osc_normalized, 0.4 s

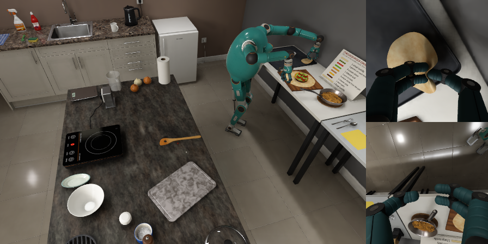R 409 -377 1052, 20 -6 -98, -61 77 -17, 26, tips 0 -22 129, 12 21 131, -12 21 131. L 554 467 893, -2 -1 -100, 100 6 -2, 0, tips 0 10 130, 12 -6 130, -12 -5 131. Base. Camera 442 -2230 2151, -35 63 -69, 88 48 0

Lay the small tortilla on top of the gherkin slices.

[0.000, 0.000, 0.000, 0.000, 0.000, 0.000, 0.59, 0.000, 0.000, 0.000, 0.000, 0.000, 0.000, 0.000, 0.000, 0.000, -0.006, -0.030, 0.322, 0.000, 0.000, 0.000, 0.99, 0.000, 0.000, 0.000, 0.000, 0.000, 0.000, 0.000, 0.000, 0.000, 0.000, 0.000, 0.000]
